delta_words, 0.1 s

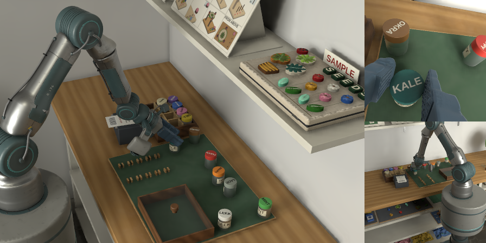R -6 1135 1570, 70 70 14, 19 1 -98, 41. Base. Camera 1201, 0 56 83, 100 -1 0

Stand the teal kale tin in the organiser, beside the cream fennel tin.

R up 13 close 5 B500500500
